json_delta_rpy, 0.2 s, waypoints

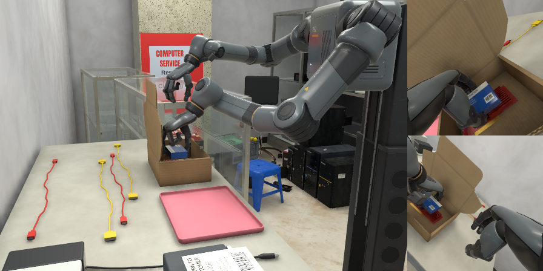R 571 -238 213, 0 1 -100, 91 42 0, 36, tips 17 21 124, 26 73 125, 6 72 125, -13 40 67. L 579 -19 74, 0 2 -100, -97 -25 0, 49, tips 17 -11 124, 26 -77 125, 6 -77 124, -14 -43 56. Base. Camera 527 1137 419, -3 -97 -25, -100 3 0

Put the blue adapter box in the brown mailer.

{"right": {"position": {"x": -0.2, "y": 0.5, "z": 0.4}, "thumb": {"thumb_x": 0.2, "thumb_y": 0.7, "thumb_z": 0.4}, "index": {"index_x": -0.3, "index_y": -0.5, "index_z": 0.0}, "middle": {"middle_x": 0.0, "middle_y": 0.2, "middle_z": 0.1}, "ring": {"ring_x": 0.0, "ring_y": 0.0, "ring_z": 0.1}}, "left": {"position": {"x": 0.3, "y": 1.8, "z": -23.2}, "rotation": {"roll": -0.4, "pitch": -0.2, "yaw": 0.0}, "grip": 0.36, "thumb": {"thumb_x": 1.0, "thumb_y": -16.6, "thumb_z": -1.8}, "index": {"index_x": -0.9, "index_y": 8.3, "index_z": -1.0}, "middle": {"middle_x": 0.0, "middle_y": 9.3, "middle_z": -2.1}, "ring": {"ring_x": 0.1, "ring_y": 0.0, "ring_z": -0.1}}, "base": {"forward": 0.1, "left": 0.0, "turn_left": 0.0}}
